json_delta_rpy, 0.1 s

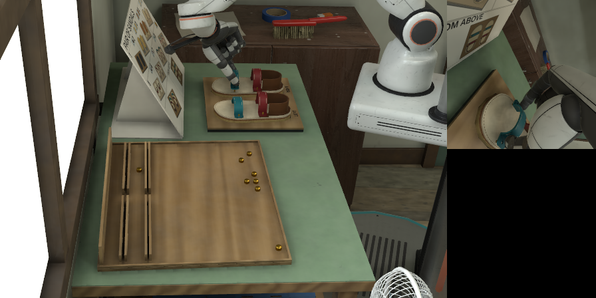R 540 74 66, -49 -19 -85, 36 -93 0, 36, tips 21 27 176, 21 106 178, 9 63 92, -15 60 82, -31 59 74. Base. Camera 86 1765 923, 23 -81 -54, -96 -29 4

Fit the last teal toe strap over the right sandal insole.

{"arm": {"position": {"x": -0.1, "y": -0.1, "z": -1.5}, "grip": 0.15}}
